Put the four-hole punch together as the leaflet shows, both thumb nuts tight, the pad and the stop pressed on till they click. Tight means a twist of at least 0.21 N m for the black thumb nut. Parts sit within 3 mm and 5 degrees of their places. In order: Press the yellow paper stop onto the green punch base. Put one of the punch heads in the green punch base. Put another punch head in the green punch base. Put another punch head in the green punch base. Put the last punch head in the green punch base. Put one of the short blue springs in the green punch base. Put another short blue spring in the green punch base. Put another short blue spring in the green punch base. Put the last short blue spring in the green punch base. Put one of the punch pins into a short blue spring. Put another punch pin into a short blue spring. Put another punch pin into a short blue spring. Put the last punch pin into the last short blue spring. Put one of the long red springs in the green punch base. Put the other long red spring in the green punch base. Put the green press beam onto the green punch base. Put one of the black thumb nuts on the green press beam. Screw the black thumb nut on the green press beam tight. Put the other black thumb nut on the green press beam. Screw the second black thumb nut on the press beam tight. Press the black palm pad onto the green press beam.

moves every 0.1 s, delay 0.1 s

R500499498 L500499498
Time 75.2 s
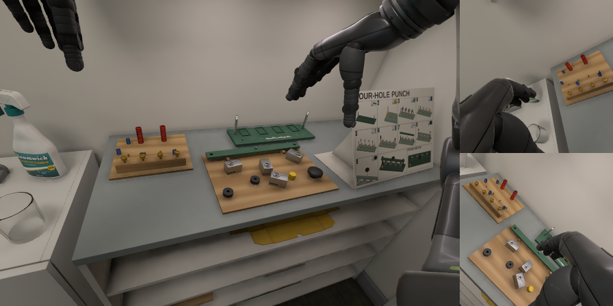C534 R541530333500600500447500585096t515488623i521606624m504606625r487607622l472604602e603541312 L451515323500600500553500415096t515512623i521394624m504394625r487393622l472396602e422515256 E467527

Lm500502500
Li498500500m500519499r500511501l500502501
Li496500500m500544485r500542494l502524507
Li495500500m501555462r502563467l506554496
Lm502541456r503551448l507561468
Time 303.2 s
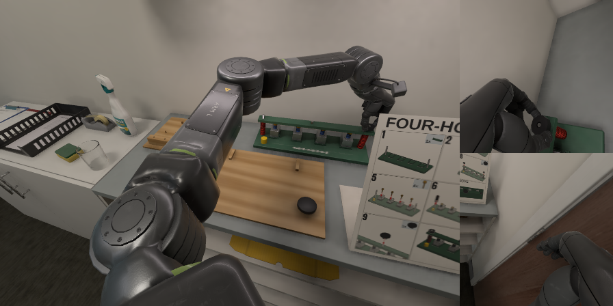C541 R611544185500600500589500546096t515488623i521606624m504606625r487607622l472604602e575547116 L601596381500600500404500471012t519472624i515435625m507455563r490457556l478458551e502546356 E562539

L499499499500506500500
L499499499500506500500t491483494
L499499500500506500500
L499499500500506500500e501499498
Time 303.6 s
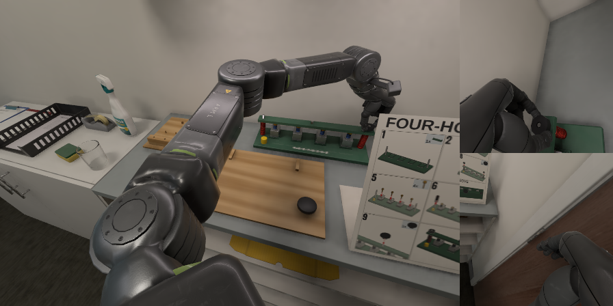C541 R611544185500600500589500546096t515488623i521606624m504606625r487607622l472604602e575547116 L601596381500600500403500478012t519472624i515435625m507455563r490457556l478458551e502547356 E562539

L499499500500506500500t490483494
L499499500500507499500
L499499500500507499500
L499499500500506500500
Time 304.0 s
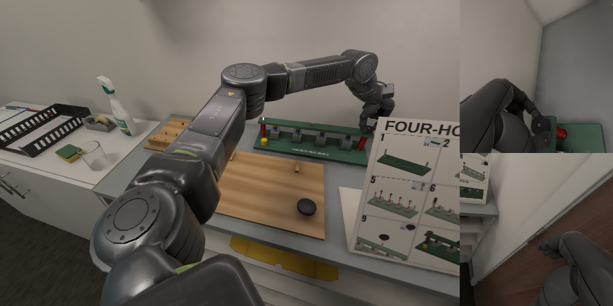C541 R611546186500600500589500546096t515488623i521606624m504606625r487607622l472604602e575547116 L602597382500600500401500486012t519472624i515435625m507455563r490457556l478458551e504549356 E562539

L499499500500506500500
L499499500500506500500
L499498499500506500500t490483495i504519494
L499498499500507500500
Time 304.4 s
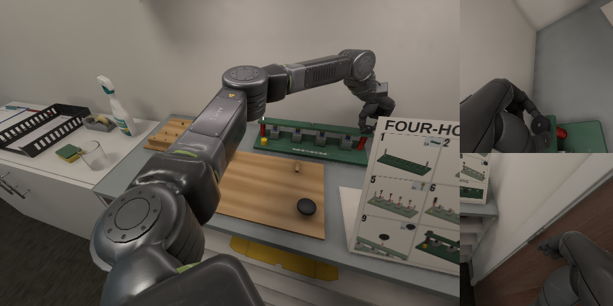C541 R611546186500600500589500546096t515488623i521606624m504606625r487607622l472604602e575547116 L601597382500600500400500495012t519472624i515435625m507455563r490457556l478458551e505550355 E562539

L499499499500507500500
L499499499500506500500
L499499499500506500500
L499499499500506500500
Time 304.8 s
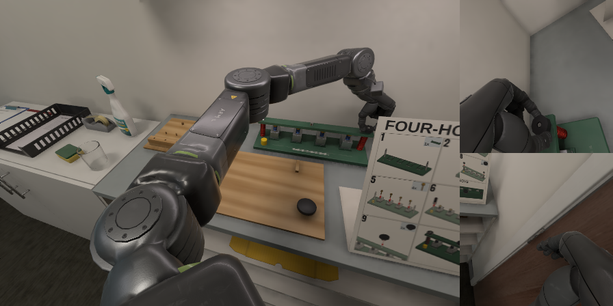C541 R611546186500600500589500546096t515488623i521606624m504606625r487607622l472604602e575547115 L601597382500600500400500503012t519472624i516435625m507455563r490457556l478458551e506551354 E562539

L499499500500507500500
L498499503500506500500t492483494i501515494
L499499504500506500500
L499499504500505500500
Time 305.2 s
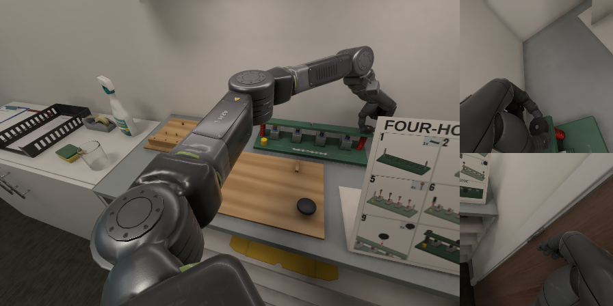C541 R611546186500600500589500546096t515488623i521606624m504606625r487607622l472604602e575547116 L601597381500600499401500512012t516473624i517437625m507455563r490457556l478458551e509552354 E562539

L499499504500506499500
L499498505501510499500
L499498505501513500500
L499499504501509500500
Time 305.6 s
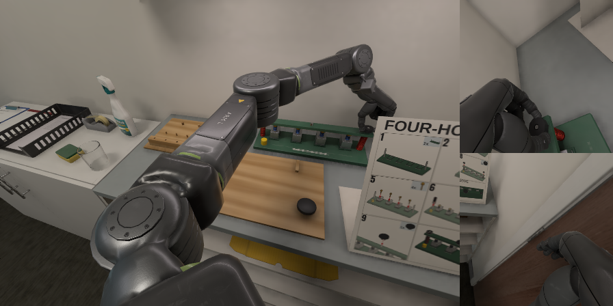C541 R611546186500600500589500546096t515488623i521606624m504606625r487607622l472604602e575547116 L602597381500600499402500522012t517473624i516437624m507455563r490457556l478458551e512553353 E562539

hold
hold
L499498505t495488497i502512497
Lt498496499i501504499
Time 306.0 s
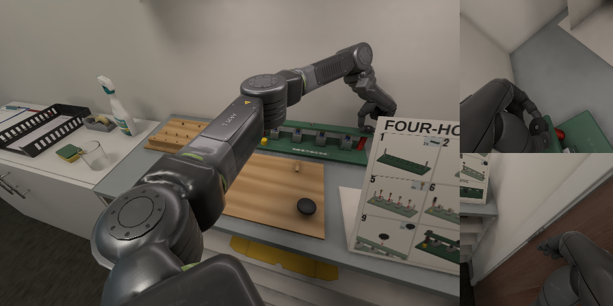C541 R611546186500600500589500546096t515488623i521606624m504606625r487607622l472604602e575547116 L602597381500600500404500529011t518473624i516437624m507455563r490457556l478458551e515553351 E562539

Lt500501500i500499500
L499498504
Lt498502500i500499500
Lt497502500i500498500
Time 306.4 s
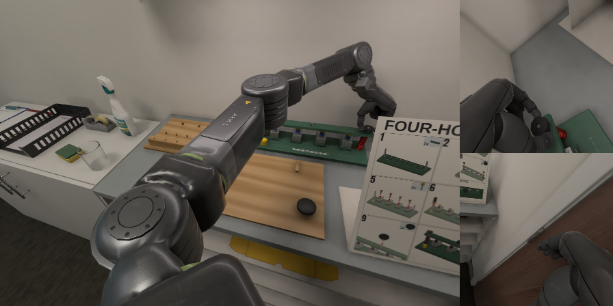C541 R611546186500600500589500546096t515488623i521606624m504606625r487607622l472604602e575547116 L601597381500600500404500530015t520475624i516435625m507455563r490457556l478458551e515553350 E562539

L498498501t497505500i500495500m500500502r500501501l500501501
Lt497505500i499493500m500501505r500503503
Lm500500506r500502506l501502505
L499498499t498501500m499500506l501501504
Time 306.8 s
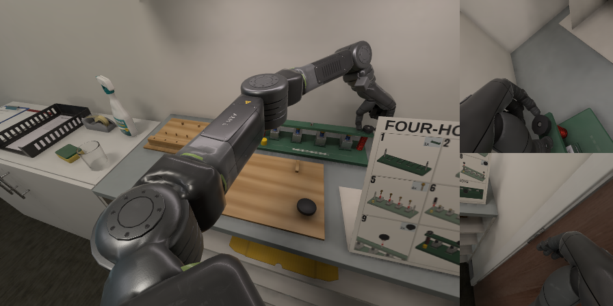C541 R611546186500600500589500546096t515488623i521606624m504606625r487607622l472604602e575547115 L601597382500600500404500530023t516480624i515428625m507456567r490460559l478460553e514553350 E562539

Lm499500506
Lr500500502l500500502
L499499500500499500500m500500502r500500502
L499500501499492500500m500500502r500500502l500500502
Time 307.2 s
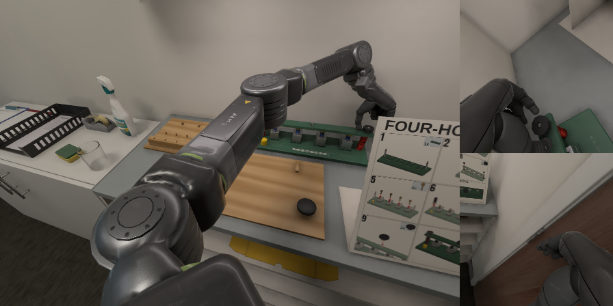C541 R611546186500600500589500546096t515488623i521606624m504606625r487607622l472604602e575547116 L601597382500600500404500529024t515480624i515426625m506456573r490460563l478461556e514552351 E562539

L499500501499484499500r500500502
L498500501500481499500r500500502l500500502e477494511
L498499500500481500500r500500502
L499499500500480500500
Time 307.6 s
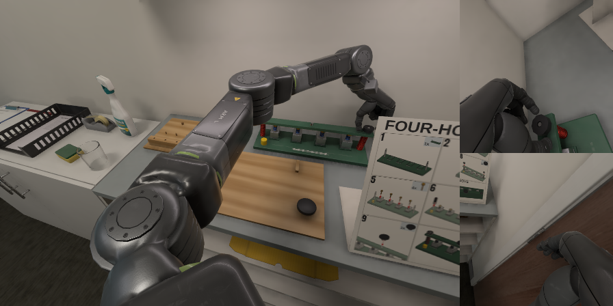C541 R611546185500600500589500546096t515488623i521606624m504606625r487607622l472604602e575547115 L601597382500600500400500507024t515480624i515426625m506456574r490460565l478461558e508551354 E562539

L499499500500481500500l501500501
L499499500500481500500
L499498500500481500500
L498498500500480500500
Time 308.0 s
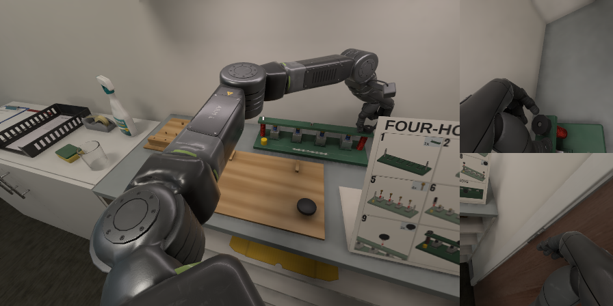C541 R611546186500600500589500546096t515488623i521606624m504606625r487607622l472604602e575547116 L601597382500600500403500474024t515480624i515426625m506456574r490460566l479461559e503547356 E562539

L498499499500480500500e497487499
L499499499500480500500
L500498499500481500500
L499498499500481500500
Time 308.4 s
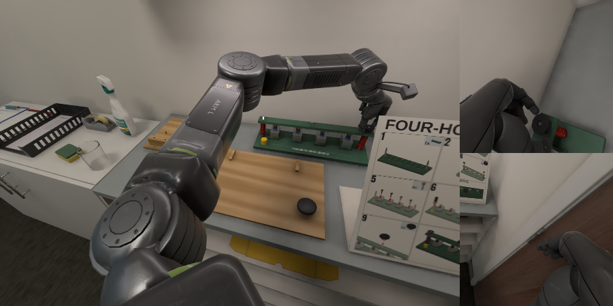C541 R611545185500600500589500546096t515488623i521606624m504606625r487607622l472604602e575547116 L601597382500600500413500450024t515480624i515426625m506456574r490460566l479461559e502543355 E562539

L498499500500482500500
L499499500500489500500
L500499500500496500500
L499499500
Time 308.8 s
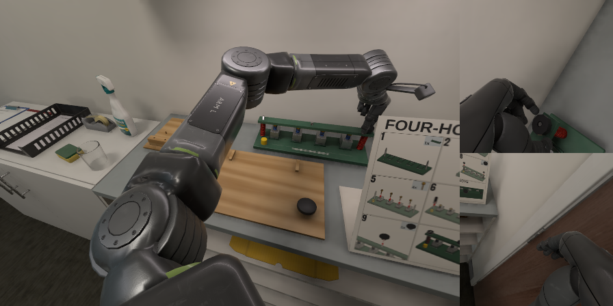C541 R611545185500600500589500546096t515488623i521606624m504606625r487607622l472604602e575547116 L601597382500600500425500433024t515480624i515426625m506456574r490460566l479461559e504541354 E562539

hold
Lt500497500i500502500
Lt500495500i500504500
Lt500495500
Lt500496500i500504500
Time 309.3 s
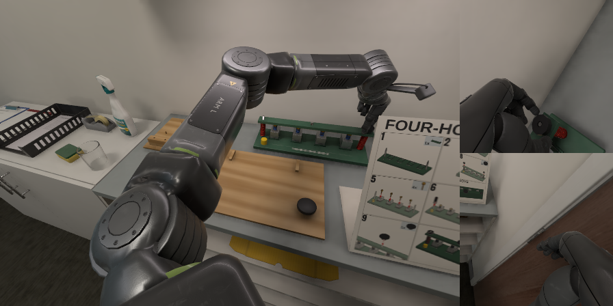C541 R611545185500600500589500546096t515488623i521606624m504606625r487607622l472604602e575547116 L601597382500600500425500433018t515476624i515429625m506456574r490460566l479461559e504541354 E562539

Lt500496500i500504500
Lt500499500
Lt500501500i500504500
Lt500499500i500499500
Lt500493499i500505499m500500499r500500499
Lt501490498i501507498m500500497r500500497l500500497
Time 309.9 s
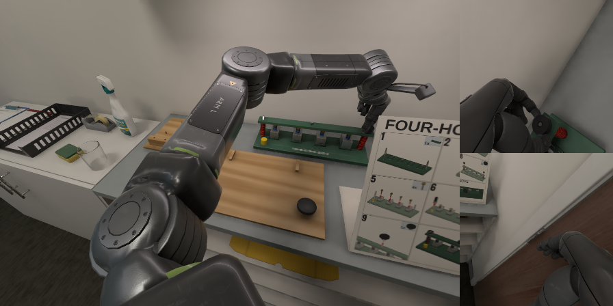C541 R611545185500600500589500546096t515488623i521606624m504606625r487607622l472604602e575547116 L601597382500600500425500433015t515474625i515432625m506456574r490460566l479461559e504541354 E562539

L499499500500501500500
L499499500500507500500t501491498i501507499m500500497r500500497
L500499500500513500500m500500497r500500497l501499498
L500499500500516499500t500492498m500500497l501499498
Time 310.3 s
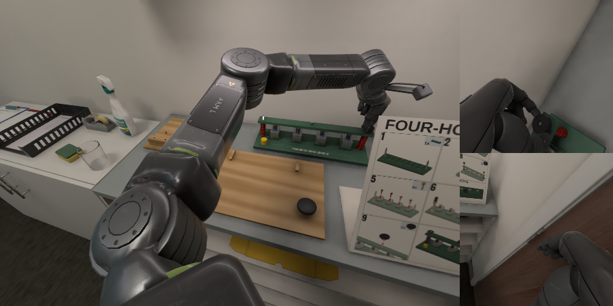C541 R611545185500600500589500546096t515488623i521606624m504606625r487607622l472604602e575547116 L601597382500600500419500441013t516473624i515433625m506456570r490460562l479460556e503542355 E562539

L500499499500516499500i501508498m500500497r500500497l501499498
L500499499500516500500t499491498m500500497r500500497l500500498
L500499500500517500500
L499499500500517500500t499492498i501507498m500500497r500499497l500500498
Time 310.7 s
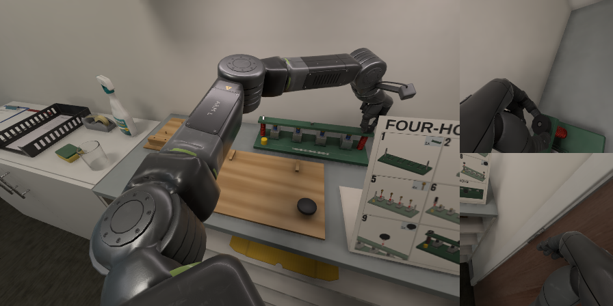C541 R611545185500600500589500546096t515488623i521606624m504606625r487607622l472604602e575547116 L601597382500600500407500463012t516473624i515434625m506456567r490460559l479460554e502545356 E562539

L499499501500516500500t499491498i501507498m500500497l500499498e503505500
L499499500500516500500t498492498
L500498500500517499500t497492498m500499498r500499499l500499499
L500499500500517499500t496491498i501509498
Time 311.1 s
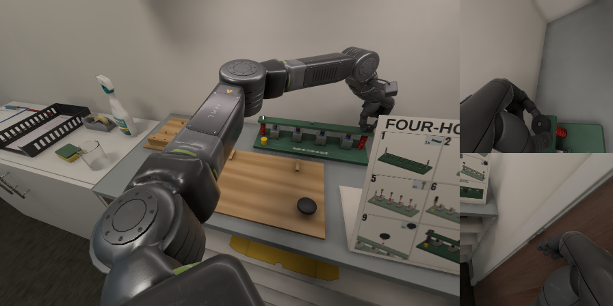C541 R611545185500600500589500546096t515488623i521606624m504606625r487607622l472604602e575547116 L601597382500600500401500483012t518472624i515434625m506456564r490459557l478459552e503547355 E562539

L499499500500516500500t496488497i501510498r499499499
L499499500500517500500t496486496i502512497r499499499
L500499500500516500500t496485496i503515496r500498499
L500499500500510500500t494483495i503517495
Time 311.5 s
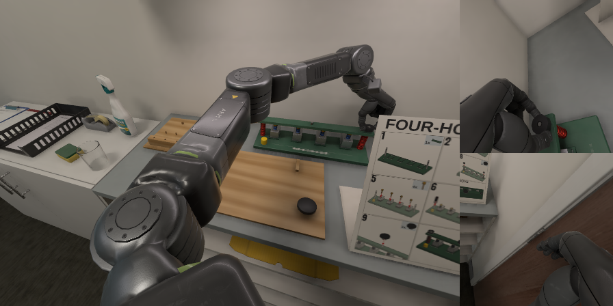C541 R611545185500600500589500546096t515488623i521606624m504606625r487607622l472604602e575547116 L601597382500600500400500508012t520472624i515434625m506455563r490458556l478458551e506550354 E562539

Li503518494r500499500
L499499499t491482494
hold
Lt495487496i503513496
Lt498496499i501504499
L499498500t500501500i500499500
Lt500501500i500499500
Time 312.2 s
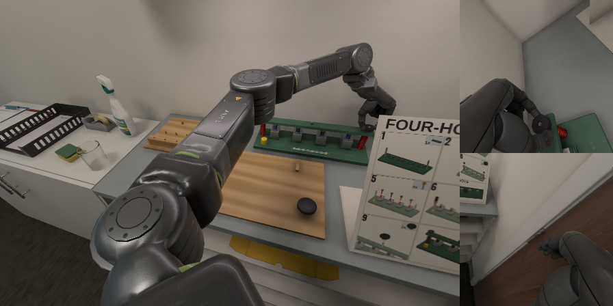C541 R611545185500600500589500546096t515488623i521606624m504606625r487607622l472604602e575547116 L601597382500600500401500513013t521472624i515433625m506455563r490457556l478458551e509551353 E562539

Lt499502500i500498500
Lt499502500i500498500
Lt498506500i500495500m500501502r500501501l500501501
L499498500t495507500m500501506r500500503l500500503
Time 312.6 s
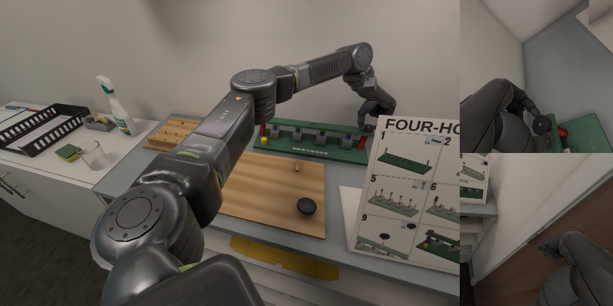C541 R611545185500600500589500546096t515488623i521606624m504606625r487607622l472604602e575547116 L601596382500600500401500514018t521476624i515430625m506455563r490457556l478458551e509551353 E562539

L499497499t495505500m500502507r500501504l501502505
L499492499t496502500m500501507r500503505l500501503
L497485499t498502500i500497500m500500505r500502505
L486481497m500499504r500501505l501501503e482487506
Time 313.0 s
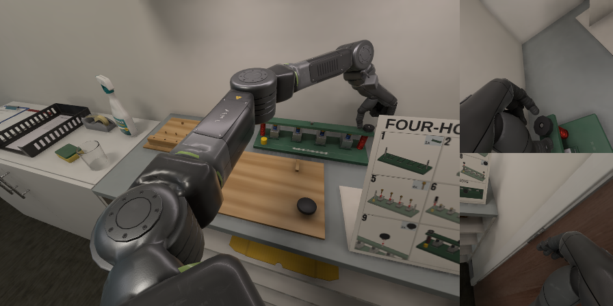C541 R611545185500600500589500546096t515488623i521606624m504606625r487607622l472604602e575547116 L601593382500600500401500514024t516481624i515426625m506457572r490460562l478460555e508550353 E562539

L472482493500501500500m500500502
L458490490500503500500t499501500m500500501l501501503
L450501487500505500500m500500501r500500501l500500502
L447506486499505500500
